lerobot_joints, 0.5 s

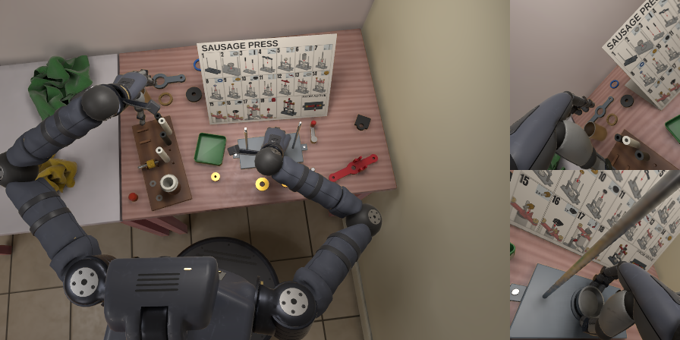R joints 62 36 -62 119 37 -99 69, 522 -125 796, 0 -2 -100, 100 -8 0, 46, tips 15 16 124, 24 77 125, 6 77 125, -10 43 56, -22 42 51. L joints 95 51 -64 110 72 -97 53, 534 221 995, 0 0 -100, -100 0 0, 96, tips 15 12 123, 21 -106 124, 4 -106 125, -13 -107 122, -28 -104 102. Torso joints 518. Base. Camera 150 -136 1869, 26 4 -96, 15 -99 0
{"right_j1.pos": 61.9, "right_j2.pos": 36.3, "right_j3.pos": -62.4, "right_j4.pos": 118.6, "right_j5.pos": 37.2, "right_j6.pos": -99.4, "right_j7.pos": 68.9, "right_grip.pos": 48, "right_thumb_x.pos": 15.4, "right_thumb_y.pos": 15.9, "right_thumb_z.pos": 124.2, "right_index_x.pos": 23.6, "right_index_y.pos": 76.9, "right_index_z.pos": 125.1, "right_middle_x.pos": 6.5, "right_middle_y.pos": 76.9, "right_middle_z.pos": 125.3, "right_ring_x.pos": -10.1, "right_ring_y.pos": 43.2, "right_ring_z.pos": 55.7, "right_little_x.pos": -22.1, "right_little_y.pos": 42.4, "right_little_z.pos": 50.7, "left_j1.pos": 94.8, "left_j2.pos": 51.5, "left_j3.pos": -63.6, "left_j4.pos": 110.4, "left_j5.pos": 71.8, "left_j6.pos": -96.8, "left_j7.pos": 53.2, "left_grip.pos": 100, "left_thumb_x.pos": 15.1, "left_thumb_y.pos": 12.0, "left_thumb_z.pos": 123.1, "left_index_x.pos": 21.1, "left_index_y.pos": -105.7, "left_index_z.pos": 124.2, "left_middle_x.pos": 4.0, "left_middle_y.pos": -106.2, "left_middle_z.pos": 125.3, "left_ring_x.pos": -12.5, "left_ring_y.pos": -106.9, "left_ring_z.pos": 121.5, "left_little_x.pos": -28.1, "left_little_y.pos": -104.4, "left_little_z.pos": 102.2, "t1.pos": 517.9, "forward.pos": 0.0, "left.pos": 0.0, "turn_left.pos": 0.0}

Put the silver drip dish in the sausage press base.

{"right_j1.pos": 61.1, "right_j2.pos": 36.4, "right_j3.pos": -62.9, "right_j4.pos": 118.6, "right_j5.pos": 36.2, "right_j6.pos": -98.7, "right_j7.pos": 69.1, "right_grip.pos": 33, "right_thumb_x.pos": 16.2, "right_thumb_y.pos": 33.6, "right_thumb_z.pos": 121.3, "right_index_x.pos": 22.7, "right_index_y.pos": 69.0, "right_index_z.pos": 124.2, "right_middle_x.pos": 6.4, "right_middle_y.pos": 67.3, "right_middle_z.pos": 123.3, "right_ring_x.pos": -10.2, "right_ring_y.pos": 43.5, "right_ring_z.pos": 55.5, "right_little_x.pos": -21.6, "right_little_y.pos": 41.9, "right_little_z.pos": 51.1, "left_j1.pos": 94.8, "left_j2.pos": 51.5, "left_j3.pos": -63.6, "left_j4.pos": 110.4, "left_j5.pos": 71.8, "left_j6.pos": -96.8, "left_j7.pos": 53.2, "left_grip.pos": 100, "left_thumb_x.pos": 15.1, "left_thumb_y.pos": 12.0, "left_thumb_z.pos": 123.1, "left_index_x.pos": 22.1, "left_index_y.pos": -105.7, "left_index_z.pos": 124.2, "left_middle_x.pos": 4.0, "left_middle_y.pos": -106.2, "left_middle_z.pos": 125.3, "left_ring_x.pos": -12.5, "left_ring_y.pos": -98.9, "left_ring_z.pos": 122.5, "left_little_x.pos": -28.1, "left_little_y.pos": -103.4, "left_little_z.pos": 103.2, "t1.pos": 518.0, "forward.pos": 0.0, "left.pos": 0.0, "turn_left.pos": 0.0}
